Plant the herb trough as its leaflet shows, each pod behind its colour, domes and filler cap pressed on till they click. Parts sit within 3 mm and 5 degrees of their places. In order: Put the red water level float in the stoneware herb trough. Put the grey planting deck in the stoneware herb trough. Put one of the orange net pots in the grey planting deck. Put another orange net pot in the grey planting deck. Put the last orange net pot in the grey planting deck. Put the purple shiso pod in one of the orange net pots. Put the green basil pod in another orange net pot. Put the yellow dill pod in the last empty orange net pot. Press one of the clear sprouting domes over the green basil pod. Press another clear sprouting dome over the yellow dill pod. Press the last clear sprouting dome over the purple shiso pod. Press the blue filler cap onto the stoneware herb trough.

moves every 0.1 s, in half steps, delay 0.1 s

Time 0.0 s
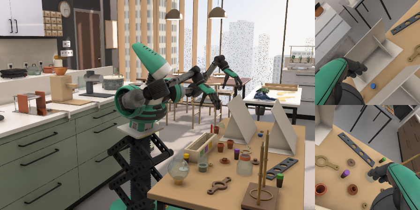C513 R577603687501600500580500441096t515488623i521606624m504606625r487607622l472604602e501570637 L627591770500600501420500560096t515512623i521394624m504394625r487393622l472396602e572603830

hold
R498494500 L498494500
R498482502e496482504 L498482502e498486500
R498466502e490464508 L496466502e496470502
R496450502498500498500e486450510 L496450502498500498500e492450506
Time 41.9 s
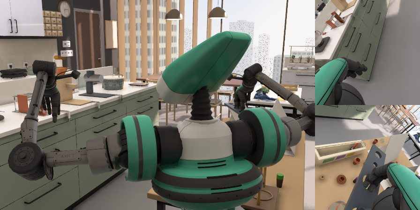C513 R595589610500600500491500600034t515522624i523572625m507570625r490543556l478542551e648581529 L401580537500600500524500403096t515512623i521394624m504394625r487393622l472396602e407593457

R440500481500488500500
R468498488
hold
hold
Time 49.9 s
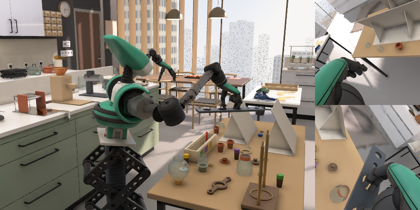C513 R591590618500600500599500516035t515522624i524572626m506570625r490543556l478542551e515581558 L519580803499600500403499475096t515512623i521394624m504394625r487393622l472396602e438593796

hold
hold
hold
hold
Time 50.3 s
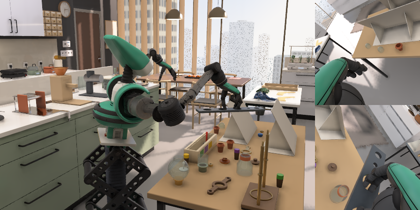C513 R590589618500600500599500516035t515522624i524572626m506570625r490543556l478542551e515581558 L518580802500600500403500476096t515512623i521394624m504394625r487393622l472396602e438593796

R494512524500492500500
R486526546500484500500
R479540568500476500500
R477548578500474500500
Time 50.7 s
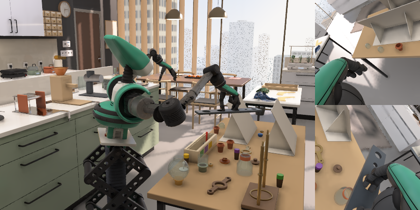C513 R587596628500600500596500528035t515522624i524572626m506570625r490543556l478542551e516582558 L518580803500600500403500476096t515512623i521394624m504394625r487393622l472396602e438593796

R475552586500472500500
R475554588500470500500
R475554588502470500500
R475552586502470500500
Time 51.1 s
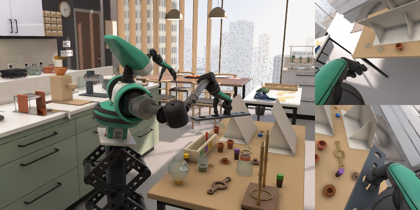C513 R582607646500600500588500548035t515522624i524572626m506570625r490543556l478542551e521585562 L518580803500600500403500475096t515512623i521394624m504394625r487393622l472396602e438593796

R475552586500470500500
R475554586500470500500
R475554586502470500500e530516536
R475554586502470500500e530516538
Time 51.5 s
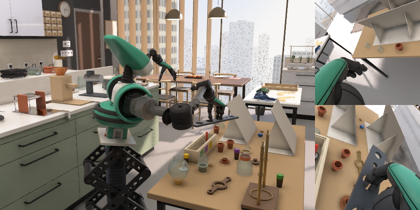C513 R578617662500600500577500563035t515522624i524572626m506570625r490543556l478542551e527589569 L518580803500600500403500475096t515512623i521394624m504394625r487393622l472396602e438593796

R475552586500470500500
R475554586500470500500
R477552586502470500500
R477552586502472500500
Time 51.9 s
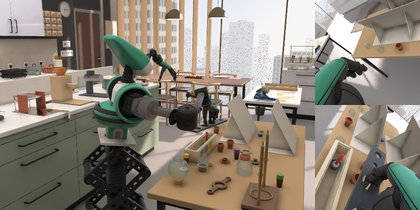C513 R572629680500600499562500579035t515522624i524572626m506570625r490543556l478542551e534594580 L518580803500600500403500475096t515512623i521394624m504394625r487393622l472396602e438593796

R479556578502474500500
R481558564502474500500
R486554540502482500500
R494546518500490500500
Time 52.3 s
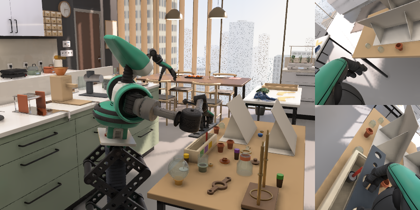C513 R568640694500600500547500588035t514522624i524572626m506570625r490543556l478542551e538599589 L518580803500600500403500475096t515512623i521394624m504394625r487393622l472396602e438593796

R498528504500496500500
hold
hold
hold
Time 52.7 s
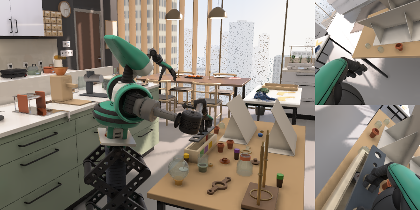C513 R568644694500600500546500589035t514522624i524572626m506570625r490543556l478542551e538601590 L518580803500600500403500475096t515512623i521394624m504394625r487393622l472396602e438593796

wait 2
R498506502502504500500
R494512506502506500500
R494518506500504500500t503517496i500492498
R496520502
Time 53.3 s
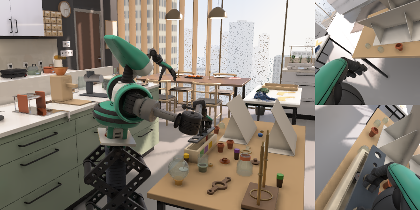C513 R567647695500600500548500588035t515522624i524572626m506570625r490543556l478542551e538602590 L518580803500600500403500476096t515512623i521394624m504394625r487393622l472396602e438593796

R500528500
R500532498
R500530498
R500520500t501514497i499492499m501492498
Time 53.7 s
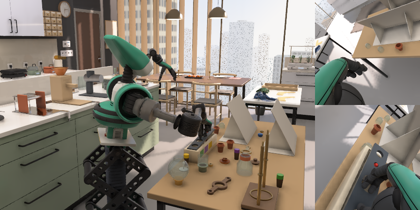C513 R567652695500600500548500588016t517534622i524566624m505565624r490543556l478542551e537604590 L518580803500600500403500475096t515512623i521394624m504394625r487393622l472396602e438593796

R500512500t500507499i499494500m501494499
Ri499495499m501495499
Rt498491504i500501502m500501503r500497511l501497509
Rt498494504i500500502m500500503
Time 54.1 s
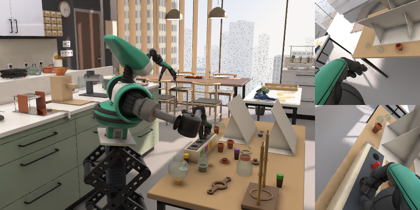C513 R568654695500600500548500588005t517539621i523560624m506559623r490542557l479541552e537605590 L518580803500600500403500475096t515512623i521394624m504394625r487393622l472396602e438593796

Rm500499502r500498509
Rt499503501i500496500m500495500l500500502
Rt500506500i500494500m500495500
R502498500t500497500i500501500m500503500
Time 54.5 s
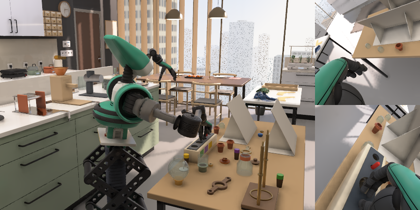C513 R567654695500600500548500588007t515536625i523558626m506557625r490540566l479539560e537605590 L518580803500600500403500475096t515512623i521394624m504394625r487393622l472396602e438593796

R510478500500506500500t500489499i500509500m500511500
R522458502500512500500t500482499i500516500m500517500
R546464504500522500500t500481500i500518500m500518500
R572486505500532500500t500482500i500518500m500518500
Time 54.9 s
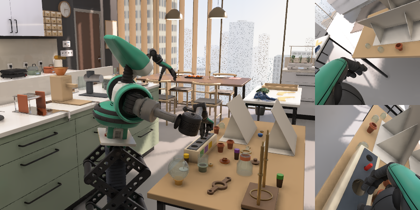C513 R572648696500600500555500583035t515521624i523572626m506572625r490540566l479539560e538603592 L518580803500600500403500476096t515512623i521394624m504394625r487393622l472396602e438593796

R586500505500538500500t500487500i500514500m500513500
R588502507500538498500m500508500
R584510507498538498500
R576520505498536498500
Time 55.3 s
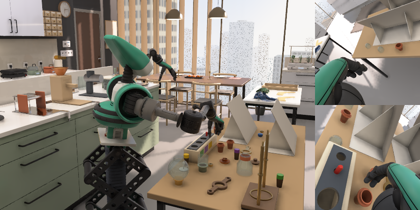C513 R590649697499600500575501566061t515509624i523585626m506585625r490540566l479539560e541603601 L518580803500600500403500475096t515512623i521394624m504394625r487393622l472396602e438593796

R552534503500528498500
R528542502500520498500
R508532500
hold
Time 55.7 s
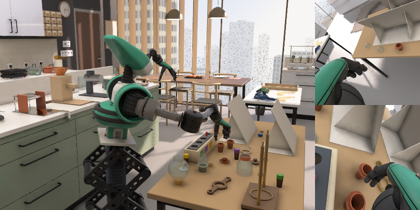C513 R597656698499600500584501554062t515508624i523585626m506585625r490540566l479539560e541605606 L518580803500600500403500475096t515512623i521394624m504394625r487393622l472396602e438593796

R500500498500500498500
hold
R500502500
R496516496
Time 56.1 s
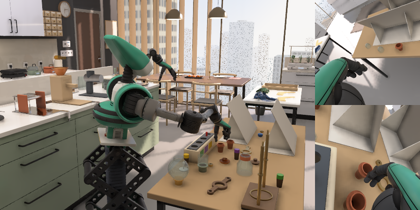C513 R598657697500600500584500554062t515508624i523585626m506585625r490540566l479539560e541605606 L518580803500600500403500475096t515512623i521394624m504394625r487393622l472396602e438593796

R494528494
R496534494
R498528498
R498518498
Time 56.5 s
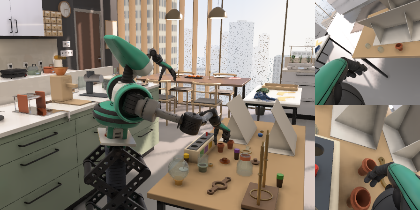C513 R597663697500600500584500554062t515508624i523585626m506585625r490540566l479539560e540607606 L518580803500600500403500475096t515512623i521394624m504394625r487393622l472396602e438593796

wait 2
R500500500
Rt500504500i500499500m500497500
Rt500507500i500497500m500495500
hold
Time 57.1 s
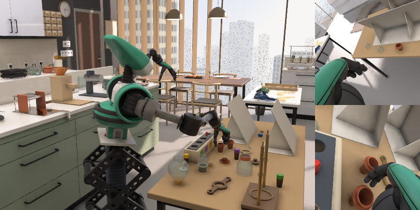C513 R597664696500600500584500554057t515511624i523585626m506583625r490540566l479539560e540608605 L518580803500600500403500475096t515512623i521394624m504394625r487393622l472396602e438593796

Rt500505500i500496500m500495500
Rt500504500i500496500m500495500
Rt500504500i500496500m500495500
Ri500495500m500495500
